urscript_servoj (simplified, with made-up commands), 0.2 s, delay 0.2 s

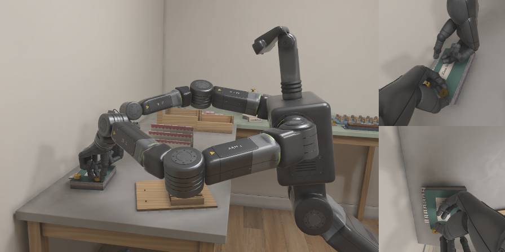R joints 110 4 -113 51 -58 46 -18, 720 74 67, 54 78 -32, -19 -26 -95, 13, tips 15 33 124, 23 61 125, 6 61 125, -10 40 66, -21 39 60. L joints 89 34 -68 76 70 -65 10, 667 156 44, 0 0 -100, -87 50 0, 14, tips 19 -33 124, 24 -62 125, 6 -61 125, -10 -40 64, -21 -39 57. Torso joints 166. Base. Camera 212 1142 477, 15 -96 -23, -99 -17 4
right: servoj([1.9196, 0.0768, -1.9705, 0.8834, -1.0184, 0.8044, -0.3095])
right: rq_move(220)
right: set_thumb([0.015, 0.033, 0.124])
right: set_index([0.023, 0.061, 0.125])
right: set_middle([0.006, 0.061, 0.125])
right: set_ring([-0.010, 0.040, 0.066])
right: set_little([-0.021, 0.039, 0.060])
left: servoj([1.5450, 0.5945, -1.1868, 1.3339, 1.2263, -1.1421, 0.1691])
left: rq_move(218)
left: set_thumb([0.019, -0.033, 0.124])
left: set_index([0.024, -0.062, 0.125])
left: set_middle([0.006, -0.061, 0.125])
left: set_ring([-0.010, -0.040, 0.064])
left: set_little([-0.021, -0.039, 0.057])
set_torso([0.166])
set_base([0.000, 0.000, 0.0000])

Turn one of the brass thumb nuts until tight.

right: servoj([1.8998, 0.0887, -1.9764, 0.9022, -1.0302, 0.7660, -0.3151])
right: rq_move(199)
right: set_thumb([0.015, 0.032, 0.124])
right: set_middle([0.007, 0.077, 0.127])
right: set_ring([-0.010, 0.040, 0.065])
right: set_little([-0.021, 0.039, 0.059])
left: servoj([1.5438, 0.5160, -1.0938, 1.0706, 1.5596, -1.2377, -0.5734])
left: rq_move(255)
left: set_thumb([0.018, -0.075, 0.101])
left: set_index([0.020, -0.041, 0.116])
left: set_middle([0.005, -0.039, 0.113])
left: set_ring([-0.010, -0.040, 0.060])
left: set_little([-0.020, -0.040, 0.055])
set_torso([0.165])
set_base([0.000, 0.000, 0.0001])
